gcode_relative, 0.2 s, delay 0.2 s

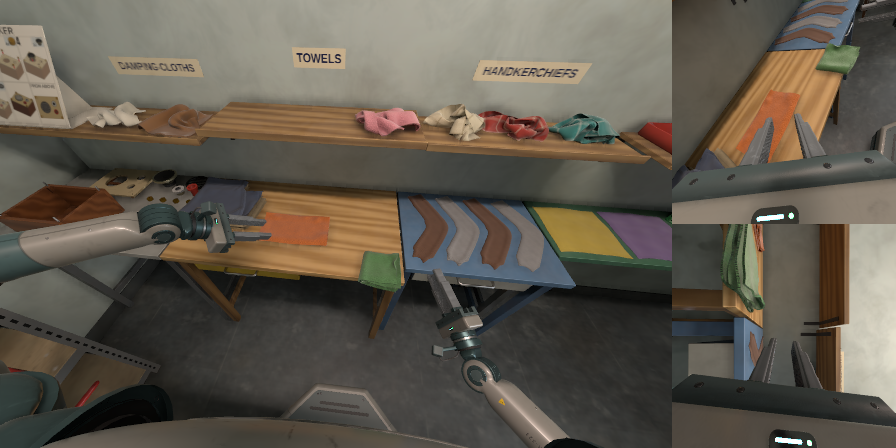R 510 -263 864, 96 27 9, -6 -14 99, 29. L 558 274 967, 55 -55 -63, -82 -52 -25, 39. Base. Camera 131 9 1487, 67 7 -74, 10 -100 0

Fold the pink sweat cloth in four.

T1 G91 G1 X23.3 Y6.3 Z35.0 A3.4 B-2.9 C-1.4 S28.6
